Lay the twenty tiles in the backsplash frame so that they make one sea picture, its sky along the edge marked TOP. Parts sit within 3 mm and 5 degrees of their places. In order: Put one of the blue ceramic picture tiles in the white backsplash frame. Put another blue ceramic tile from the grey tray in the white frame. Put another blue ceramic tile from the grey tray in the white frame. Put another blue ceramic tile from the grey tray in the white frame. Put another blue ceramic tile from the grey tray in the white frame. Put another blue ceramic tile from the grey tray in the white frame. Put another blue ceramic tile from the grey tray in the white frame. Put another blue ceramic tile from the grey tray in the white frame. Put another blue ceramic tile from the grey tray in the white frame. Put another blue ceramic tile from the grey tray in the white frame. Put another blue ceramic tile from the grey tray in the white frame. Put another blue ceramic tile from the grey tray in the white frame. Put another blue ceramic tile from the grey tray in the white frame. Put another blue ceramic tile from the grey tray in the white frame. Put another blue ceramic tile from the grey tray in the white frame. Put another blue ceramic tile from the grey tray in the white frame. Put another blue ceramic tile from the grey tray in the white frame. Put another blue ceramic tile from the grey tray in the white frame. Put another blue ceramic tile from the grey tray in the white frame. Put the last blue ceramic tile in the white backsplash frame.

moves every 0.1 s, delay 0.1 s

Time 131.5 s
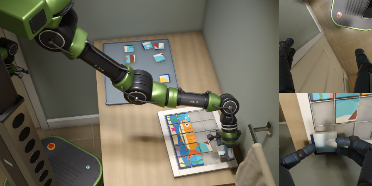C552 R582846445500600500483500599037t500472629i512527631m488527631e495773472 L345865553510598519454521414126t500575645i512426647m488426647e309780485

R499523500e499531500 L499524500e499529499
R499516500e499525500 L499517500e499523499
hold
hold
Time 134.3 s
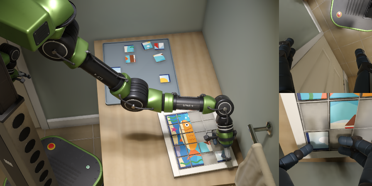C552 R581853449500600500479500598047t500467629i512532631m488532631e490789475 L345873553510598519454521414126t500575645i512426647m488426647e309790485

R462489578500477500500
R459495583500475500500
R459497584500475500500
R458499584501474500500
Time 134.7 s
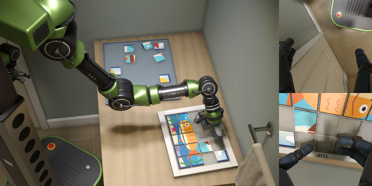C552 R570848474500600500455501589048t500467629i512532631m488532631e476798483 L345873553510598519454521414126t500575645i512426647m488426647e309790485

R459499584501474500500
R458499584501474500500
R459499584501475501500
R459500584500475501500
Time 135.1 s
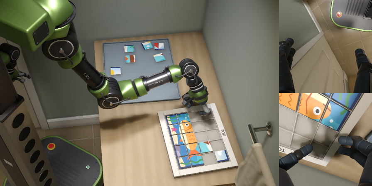C552 R557848500501600500432501574048t500467629i512532631m488532631e463804489 L345873553510598519454521414126t500575645i512426647m488426647e309790485

R459500584500475501500
R459500585500474500500
R459499585501474500500
R459499584501474500500
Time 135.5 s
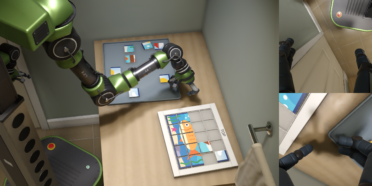C552 R545848527500600499415501553048t500467629i512532631m488532631e456805494 L345873553510598519454521414126t500575645i512426647m488426647e309790485

R459499584501475500500
R459499584501475501500
R459499584501475501500
R459499584501474501500
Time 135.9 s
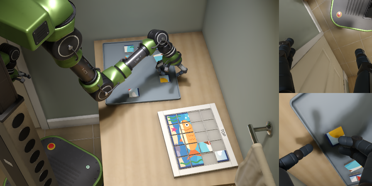C552 R533848553501600499404501528048t500467629i512532631m488532631e453805500 L345873553510598519454521414126t500575645i512426647m488426647e309790485

R459500584501474500500
R459500585501474500500
R459503584501475500500
R460507581501476500500
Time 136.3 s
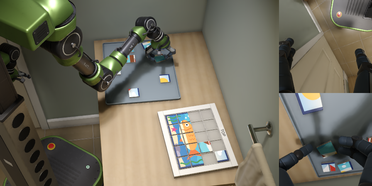C552 R521848579500600499400500500048t500467629i512532631m488532631e453802510 L345873553510598518454521414126t500575645i512426647m488426647e309790485

R463511575501477500500
R469514561501481500500
R476515546501486500500
R485512528501491500500
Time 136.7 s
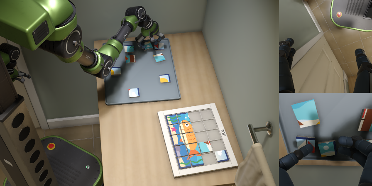C552 R510851604500600499403500475048t500467629i512532631m488532631e453796523 L345873553510598518454521414126t500575645i512426647m488426647e309790485

R492508514
R497504505
hold
hold
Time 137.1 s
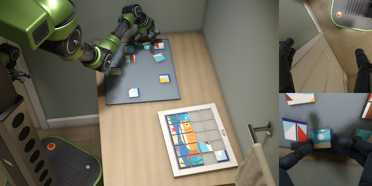C552 R506855611500600500405500468048t500467629i512532631m488532631e453794527 L345873553510598518454521414126t500575645i512426647m488426647e309790485

hold
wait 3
R501499498
hold
hold
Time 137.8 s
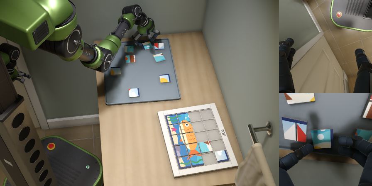C552 R506855611500600500405500468048t500467629i512532631m488532631e453794527 L345873553510598518454521414126t500575645i512426647m488426647e309790485

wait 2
R501502500500501501500
R502504501
R502507501
R501510500
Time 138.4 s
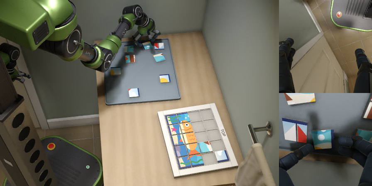C552 R507855611500600500405500468048t500467629i512532631m488532631e453793528 L345873553510598518454521414126t500575645i512426647m488426647e309790485

R501511500
R500511499
R500509499
R500507499
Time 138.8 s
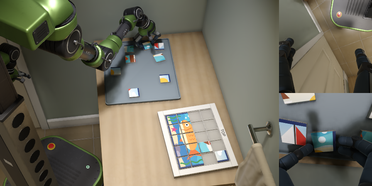C552 R507859611499600500405499469048t500467629i512532631m488532631e454793528 L345873553510598518454521414126t500575645i512426647m488426647e309790485

hold
hold
hold
Rt500504500i500496500m500496500
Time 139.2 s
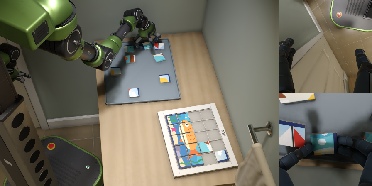C552 R507861611499600500405499468048t500467629i512532631m488532631e454793528 L345873553510598518454521414126t500575645i512426647m488426647e309790485

Rt500509500i500492500m500492500
Rt500503499i500498499m500498499
Rt500502499i500499499m500499499
hold
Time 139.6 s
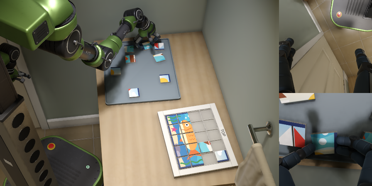C552 R507860611500600500405500468039t500472629i512528631m488528631e454793528 L345873553510598518454521414126t500575645i512426647m488426647e309790485

Rt500505499i500496499m500496499
Rt500505499i500495499m500495499
Rt500505499
Rm500495499
Rt500505498i500495499
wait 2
R500495499
R501489497500501500500
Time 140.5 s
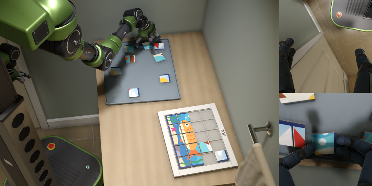C552 R507860611500600500405500468038t500473629i512528630m488528630e454793528 L345873553510598518454521414126t500575645i512426647m488426647e309790485

R504481490500505500500
R509475479500509500500
R518472460500517500500
R526473442500524500500
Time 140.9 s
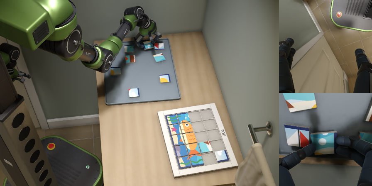C552 R509855608500600500403500474038t500473629i512528631m488528631e454794527 L345873553510598518454521414126t500575645i512426647m488426647e309790485

R533478428500531500500
R536484419499535500500
R538491415499537500500
R539495413499537500500
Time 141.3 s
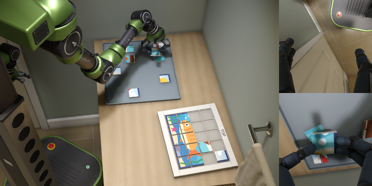C552 R519849586500600501400500506038t500473629i512528631m488528631e454799517 L345873553510598518454521414126t500575645i512426647m488426647e309790485

R539498413499538500500
R540499413499538500500
R540499413499538500500
R540500412499538500500
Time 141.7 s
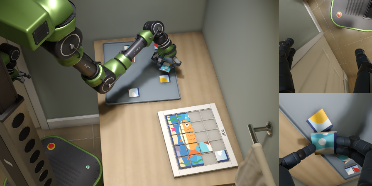C552 R531848560499600501410499544038t500473629i512528631m488528631e456802507 L345873553510598518454521414126t500575645i512426647m488426647e309790485

R539499412499538499500
R539499412499538499500
R539500413499537499500
R539501413499537500500
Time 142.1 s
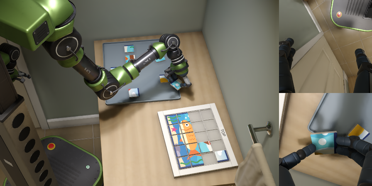C552 R543848533500600500435500576038t500473629i512528631m488528631e460803500 L345873553510598518454521414126t500575645i512426647m488426647e309790485

R538505416499536500500
R535509421499534500500 L499500500
R528513435499528500500
R521513451499521499500
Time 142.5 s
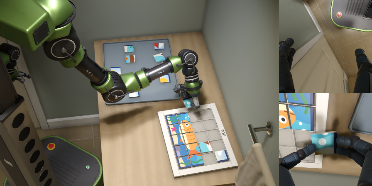C552 R555850507499600500469499595038t500473629i512528631m488528631e468801494 L345873553510598518454521414126t500575645i512426647m488426647e309790485

R512511470499513499500
R506507484
hold
hold
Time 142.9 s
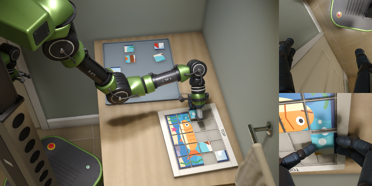C552 R559854497500600500483500599038t500473629i512528631m488528631e473799491 L345873553510598519454521414126t500575645i512426647m488426647e309790485

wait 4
R498498501
hold
hold
hold
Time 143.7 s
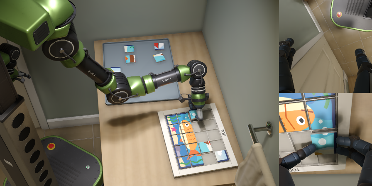C552 R559854497500600499483501599038t500473629i512528631m488528631e473799491 L345873553510598519454521414126t500575645i512426647m488426647e309790485

hold
R499502500
R499505500
R499508500
R500508500
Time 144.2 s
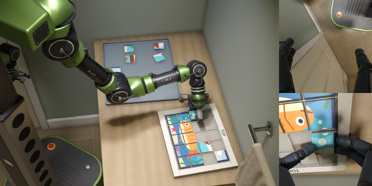C552 R559855497500600499483501599038t500473629i512528631m488528631e473799491 L345873553510598519454521414126t500575645i512426647m488426647e309790485

R499507500
R499505499t500504499i500496499m500496499
R499503499t500501500i500499500m500499500
Rt500499500i500501500m500501500
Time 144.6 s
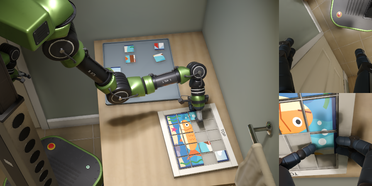C552 R559857497500600499483501599038t500473629i512528631m488528631e473799491 L345873553510598519454521414126t500575645i512426647m488426647e309790485

Rt500498500i500503500m500503500
Rt500497500
Rt500497500i500502500m500502500
hold
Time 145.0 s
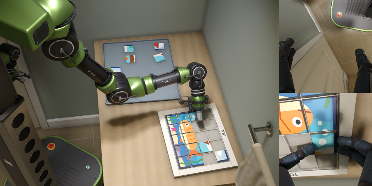C552 R559858497500600499483501599043t500470629i512530631m488530631e473799491 L345873553510598519454521414126t500575645i512426647m488426647e309790485

hold
Rt500499501
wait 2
R499494501
R498489502500499500500t500497502i500503502m500503502
R496482510500496500500
R492478520500492500500
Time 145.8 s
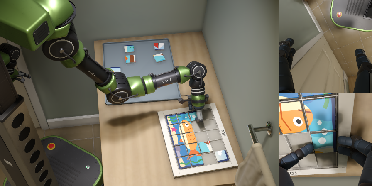C552 R559856498500600499483501598047t500467631i512532632m488532632e473799491 L345873553510598519454521414126t500575645i512426647m488426647e309790485

R486477539500486500500
R480479555500480500500
R475484570501474500500
R472490578501471500500
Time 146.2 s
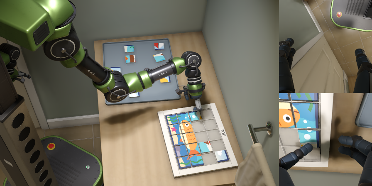C552 R555850510500600499468501595050t500466632i512533633m488533633e470800494 L345873553510598519454521414126t500575645i512426647m488426647e309790485

R471494583501469500500
R471497584500469500500
R470498584500469500500
R471499584501469500500
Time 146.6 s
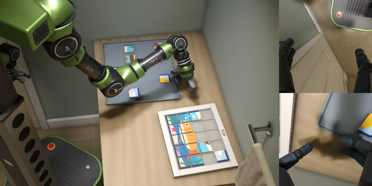C552 R547848535500600499439501579050t500466632i512533633m488533633e465801501 L345873553510598519454521414126t500575645i512426647m488426647e309790485

R470499584501469500500
R470498585501469500500
R470498585501468501500
R471498585501468500500
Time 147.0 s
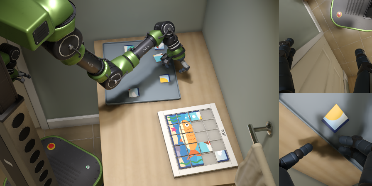C552 R538848562500600500416501555050t500466632i512533633m488533633e463799510 L345873553510598518454521414126t500575645i512426647m488426647e309790485

R471500584501469500500
R471502584501469500500
R471506581501470500500
R473510576501472500500
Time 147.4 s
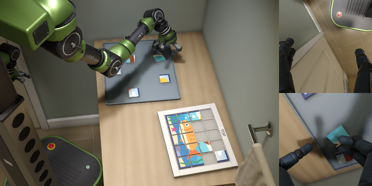C552 R530848588500600500403500524050t500466632i512533633m488533633e462794521 L345873553510598518454521414126t500575645i512426647m488426647e309790485

R478514562501477500500
R483515546501483500500
R489512528501489500500
R494508514
